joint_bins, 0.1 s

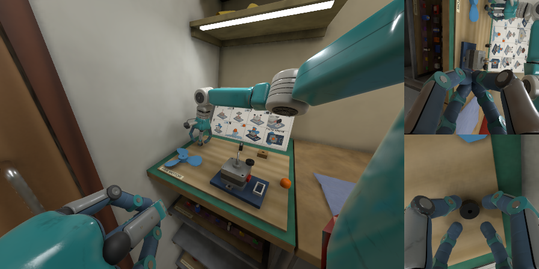R joints 43 46 -32 57 56 -77 53, 568 -458 938, 17 -1 -99, 69 -71 13, 36, tips 0 -25 123, 25 0 123, 0 25 123, -25 0 123. L joints 19 13 -66 133 0 -69 -114, 265 -92 1077, 46 -76 -46, 74 4 67, 3, tips 0 8 122, 7 0 122, 0 -8 123, -7 0 122. Torso joints 601. Base. Head -44 24. Camera 142 -64 1230, 66 -63 -41, -69 -72 0

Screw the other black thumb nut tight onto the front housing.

128 127 128 125 128 130 127 72 128 128 128 128 128 128 128 128 128 128 128 128 128 128 128 128 128 128 128 0 128 128 128 128 128 128 128 128 128 128 128 128 128 128 128 128 128 128
